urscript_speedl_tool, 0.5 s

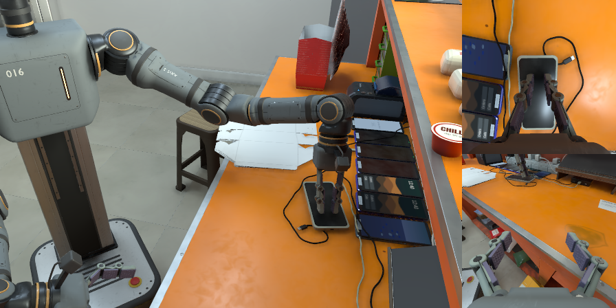R -169 599 435, 86 37 35, 38 0 -92, 100. L 227 612 692, -1 95 -31, -100 -1 -1, 20. Camera 650, 0 56 83, 100 0 0

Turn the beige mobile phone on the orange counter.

speedl(in_tool([0.000, 0.000, 0.000, 0.00, 0.00, 0.00]), a=5) # right
rq_move(15) # right
speedl(in_tool([-0.035, -0.005, -0.008, 0.01, 0.00, 0.02]), a=5) # left
rq_move(15) # left
